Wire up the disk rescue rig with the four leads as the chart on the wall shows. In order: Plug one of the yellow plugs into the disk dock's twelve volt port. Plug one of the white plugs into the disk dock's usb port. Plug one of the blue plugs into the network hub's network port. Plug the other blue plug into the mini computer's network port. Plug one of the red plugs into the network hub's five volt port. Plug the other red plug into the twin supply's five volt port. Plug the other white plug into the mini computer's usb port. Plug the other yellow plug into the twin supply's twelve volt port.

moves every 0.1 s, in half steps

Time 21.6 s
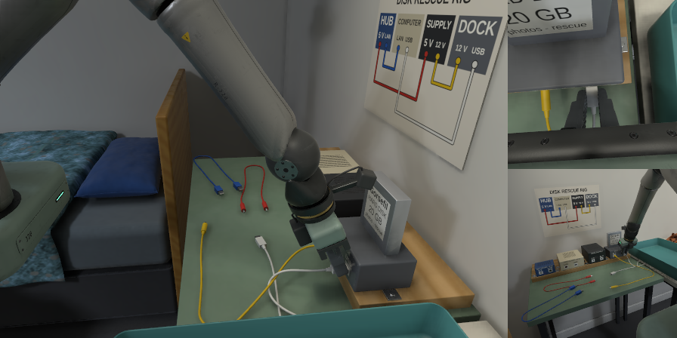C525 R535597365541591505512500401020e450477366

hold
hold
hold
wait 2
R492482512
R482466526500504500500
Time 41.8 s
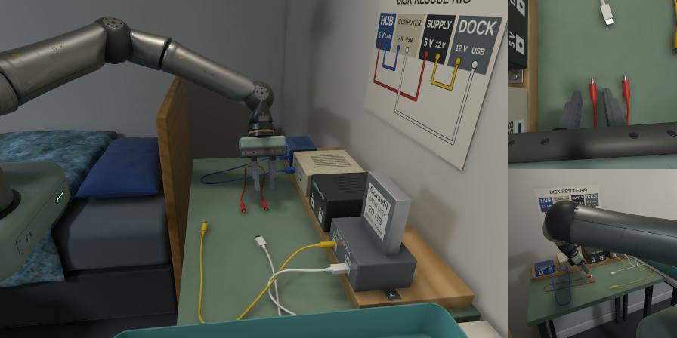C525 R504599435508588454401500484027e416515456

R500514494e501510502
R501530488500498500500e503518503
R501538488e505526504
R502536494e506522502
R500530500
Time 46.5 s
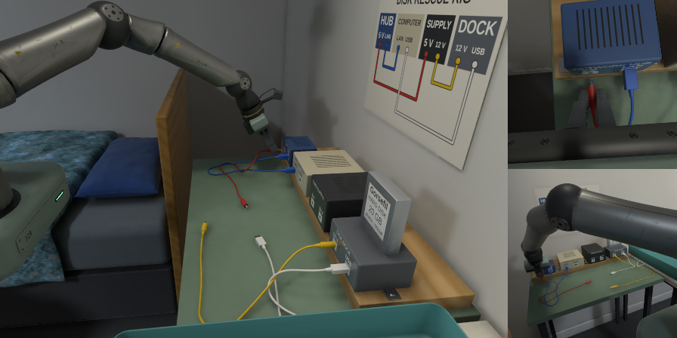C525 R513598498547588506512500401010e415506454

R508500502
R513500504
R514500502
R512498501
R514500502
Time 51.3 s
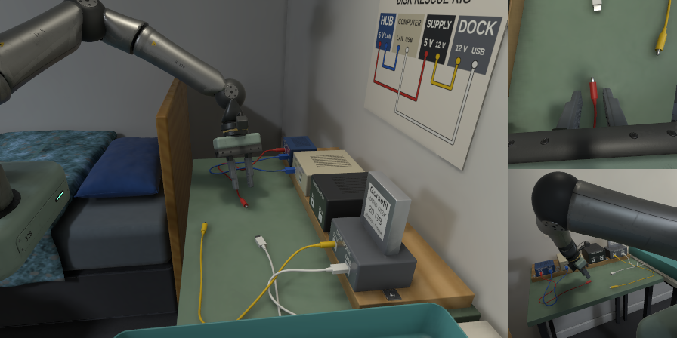C525 R491599438515591462407501464028e402503458

hold
hold
R502514494
R503528488500498500500
R503538488
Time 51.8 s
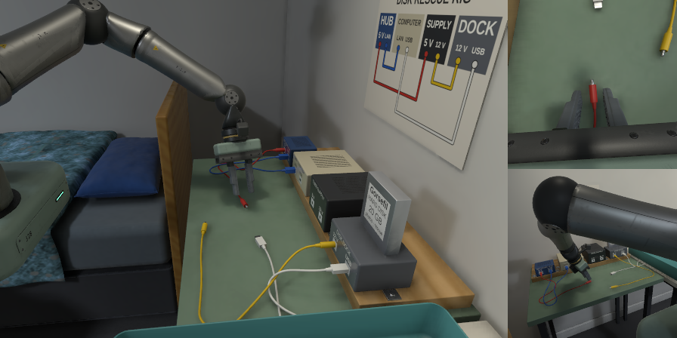C525 R491602437515591462407500463028e403504458

R502536494
R500528500
R500520500
R500510500
hold
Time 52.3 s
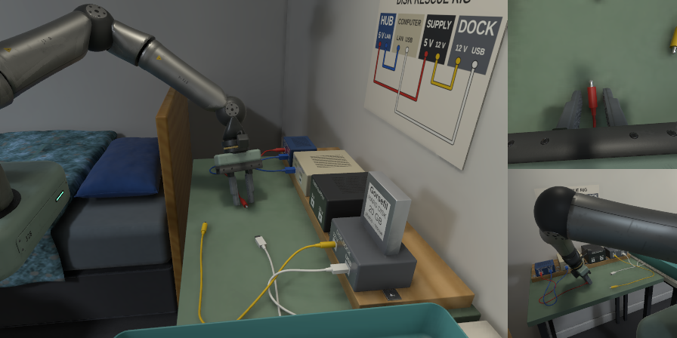C525 R491609436515591462407500463028e405508459

hold
R500500500500498500472
hold
hold
hold
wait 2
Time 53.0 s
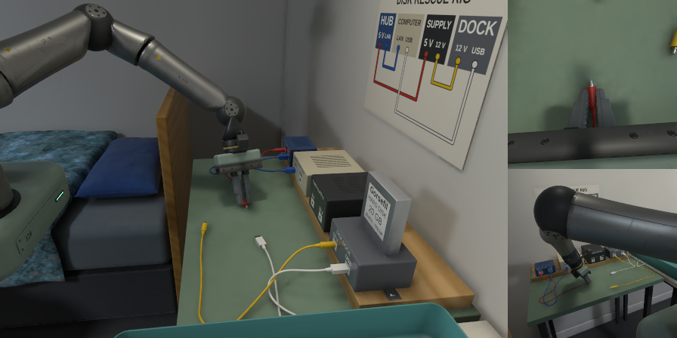C525 R491609436516591462407500462010e405508459

R502480501500498500500e494494500
R504460499500492500500
R508450494500478500500
R514452487499464502500
R523458484499454502500
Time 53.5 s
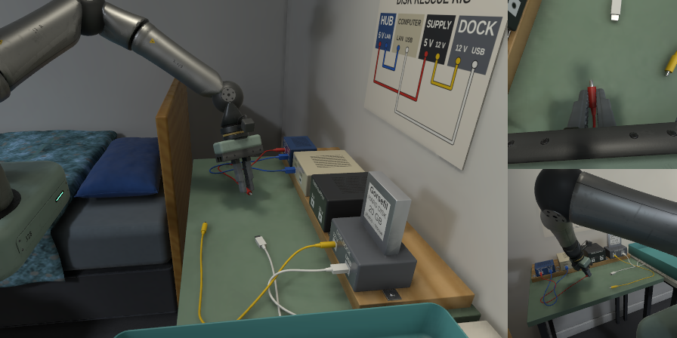C525 R494598434523591466417500444010e403499456

R531466480500448500500
R536476475501444498500
R537486473500444500500
R537492473500444500500
R537496473500444500500
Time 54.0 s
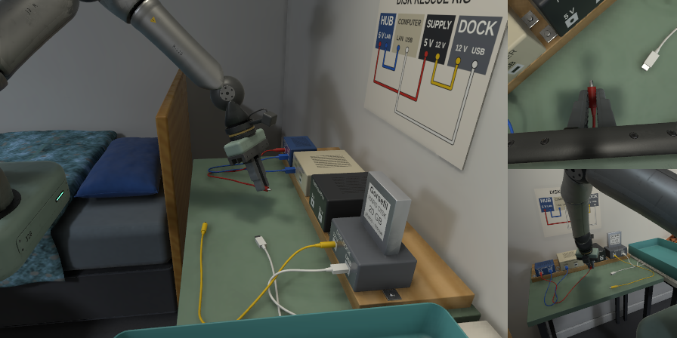C525 R504594427537591482457500410010e412482442

R537500471500444500500
R540502470500444500500
R542506471502444501500
R544512471502450501500
R547514476500464500500
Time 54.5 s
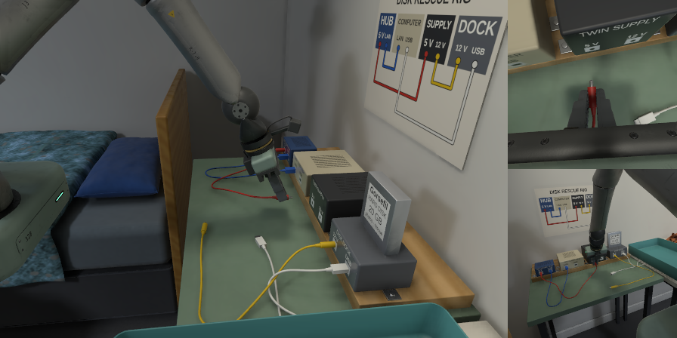C525 R516596419541591502504500400010e432472415

R544516484500476500500
R534514491500488500500
R524508497
R514502502
R508502500
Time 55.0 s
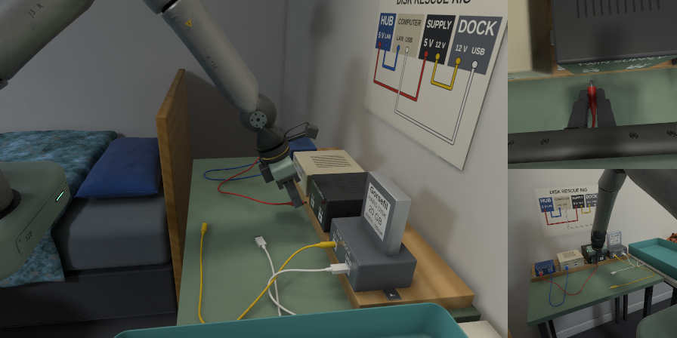C525 R523598418541591505512500401010e440476408

hold
hold
R500500500
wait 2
R506500500
R513498500
R515498500
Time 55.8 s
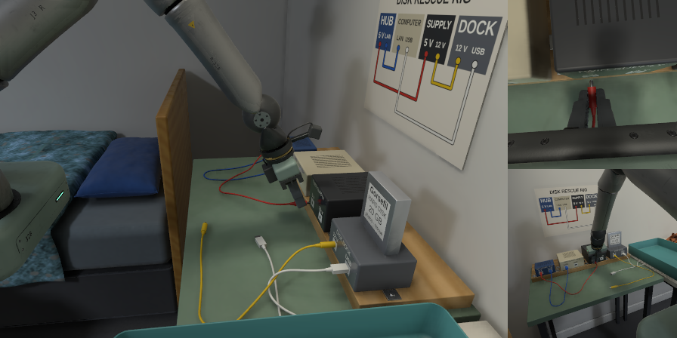C525 R525598418541591505512500401010e441477408

R514500502
R514500502
R518500501
R522500502
R524500503
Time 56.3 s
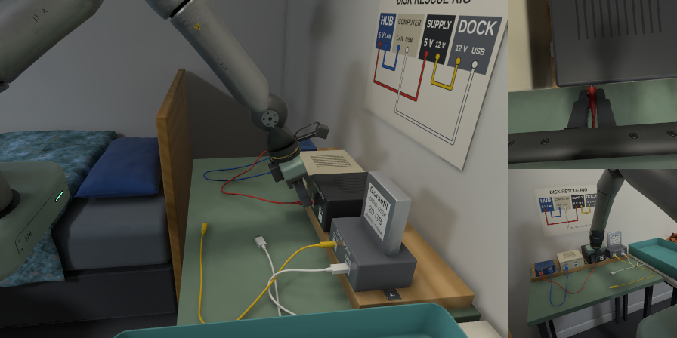C525 R528598419539592505512500401010e443479408

R524500503502500494500
R522500502
R522500502501500490500
R520500502501500488500
R514500502500500492500
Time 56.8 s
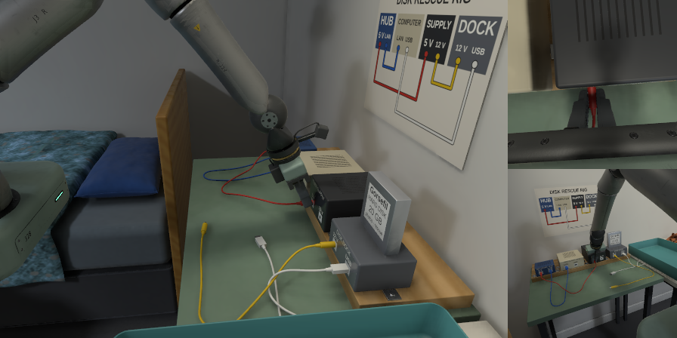C525 R528598419541591505513500401010e443479408

R506500502501500498500
R500498500500500500500
R496498499
R496498499500500500500
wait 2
R496498499499500502522
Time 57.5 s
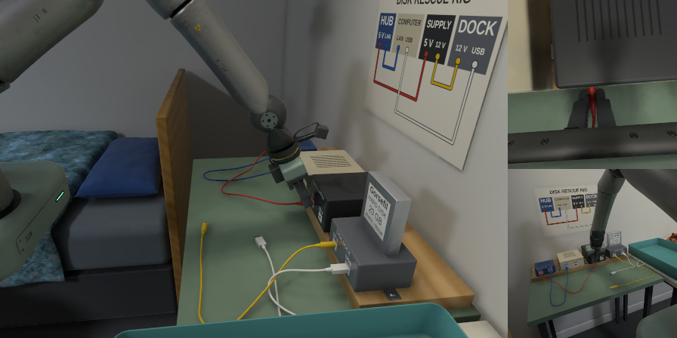C525 R528598419541591505513500401010e443478407

hold
hold
hold
hold
hold
R494482498
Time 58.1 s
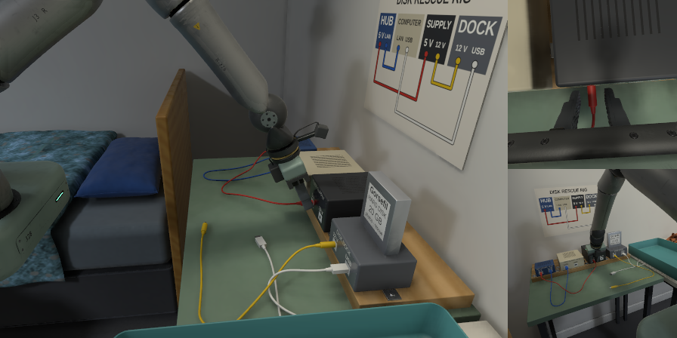C525 R528598419541591505513500401032e442478407

R487466494500494500500
R477464487500476500500
R470476481500460500500
R467484476500448500500
R467490478502442501500
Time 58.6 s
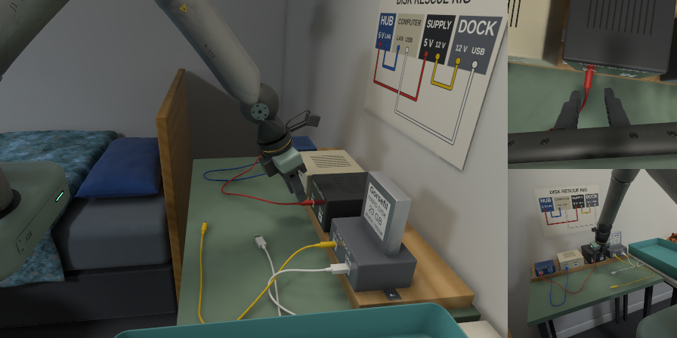C525 R521591415538591515539500408032e441469391

R471494477502440501500
R473496478501438498500
R475496478502438499500
R475500478502438501500e507518412
R476502476500438500500e507522427
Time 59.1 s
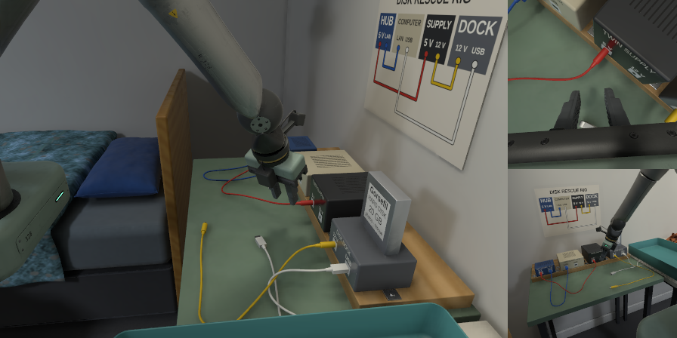C525 R514589408524591535583500444032e443471362

R475502478500438500500e509524434
R476504476501440502500
R475506478501440502500
R474510476500440500500
R472514473500442500500
